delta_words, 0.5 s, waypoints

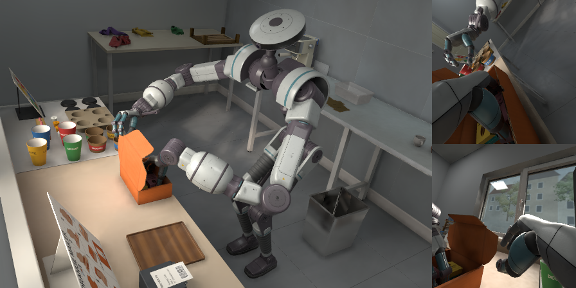R -336 882 1592, -4 58 -81, -49 -72 -49, 34, tips 21 31 153, 30 86 155, 6 86 155. L -177 1013 1429, -22 97 -11, 52 2 -85, 107, tips 20 6 154, 28 -123 155, 6 -120 155. Base. Camera 1784, 5 48 87, 99 -11 0

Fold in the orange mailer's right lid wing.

R left 30 down 21 near 17 tipaway 6 cw 2 tipright 15 open 1t500500500i500500500m500500500 L left 1 down 11 near 1 tipnear 1 tipright 1 close 14t502493502i502505501m500500500 B500500500
